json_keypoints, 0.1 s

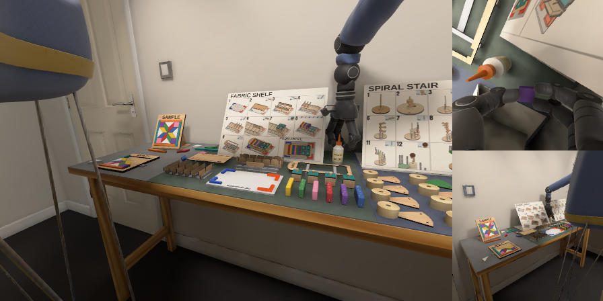R 520 -832 44, 2 -4 -100, 100 6 1, 22, tips 0 -24 159, 15 20 160, -15 20 160. Camera -227 -426 254, 96 4 -26, 2 -100 -5
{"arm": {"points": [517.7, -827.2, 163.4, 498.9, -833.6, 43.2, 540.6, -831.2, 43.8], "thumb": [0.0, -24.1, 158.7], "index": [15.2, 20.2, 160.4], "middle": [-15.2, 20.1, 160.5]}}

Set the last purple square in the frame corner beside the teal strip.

{"arm": {"points": [517.2, -830.2, 182.6, 505.2, -833.8, 62.5, 532.4, -833.0, 62.8], "thumb": [0.0, -18.6, 156.3], "index": [15.2, 16.1, 158.7], "middle": [-15.2, 16.0, 158.8]}}
